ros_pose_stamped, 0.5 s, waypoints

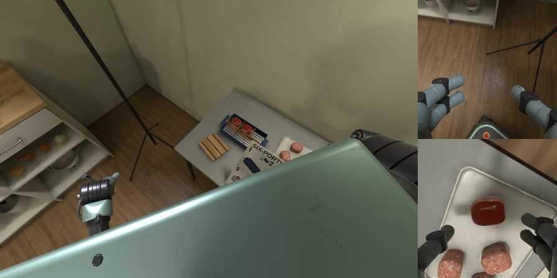R 170 -684 87, -1 1 -100, -87 50 1, 86, tips 0 -52 145, 12 51 147, -12 51 147. L 399 326 169, 41 29 -87, 58 -82 0, 59, tips 0 39 145, 12 -37 147, -12 -38 147. Base. Camera 110 -25 877, 43 -16 -89, -35 -94 0
right_pose: {position: {x: 0.1697, y: -0.6836, z: 0.0865}, orientation: {x: 0.502, y: -0.865, z: -0.005, w: 0.001}}
right_gripper: {position: 0.0856}
right_thumb: {thumb_x: 0.0000, thumb_y: -0.0517, thumb_z: 0.1455}
right_index: {index_x: 0.0115, index_y: 0.0511, index_z: 0.1468}
right_middle: {middle_x: -0.0115, middle_y: 0.0508, middle_z: 0.1468}
left_pose: {position: {x: 0.3991, y: 0.3262, z: 0.1694}, orientation: {x: -0.921, y: -0.292, z: -0.246, w: 0.079}}
left_gripper: {position: 0.0595}
left_thumb: {thumb_x: 0.0000, thumb_y: 0.0390, thumb_z: 0.1454}
left_index: {index_x: 0.0115, index_y: -0.0374, index_z: 0.1469}
left_middle: {middle_x: -0.0115, middle_y: -0.0377, middle_z: 0.1465}
base: {forward: 0.0000, left: 0.0000, turn_left: 0.000}

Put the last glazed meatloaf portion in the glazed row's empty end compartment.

right_pose: {position: {x: 0.1628, y: -0.6874, z: 0.0839}, orientation: {x: 0.494, y: -0.869, z: -0.005, w: 0.001}}
right_gripper: {position: 0.0841}
right_thumb: {thumb_x: 0.0000, thumb_y: -0.0493, thumb_z: 0.1455}
right_index: {index_x: 0.0115, index_y: 0.0492, index_z: 0.1468}
right_middle: {middle_x: -0.0115, middle_y: 0.0490, middle_z: 0.1468}
left_pose: {position: {x: 0.3993, y: 0.3265, z: 0.1693}, orientation: {x: -0.921, y: -0.292, z: -0.246, w: 0.079}}
left_thumb: {thumb_x: 0.0000, thumb_y: 0.0395, thumb_z: 0.1455}
left_index: {index_x: 0.0115, index_y: -0.0371, index_z: 0.1464}
left_middle: {middle_x: -0.0115, middle_y: -0.0374, middle_z: 0.1463}
base: {forward: 0.0001, left: 0.0001, turn_left: 0.000}
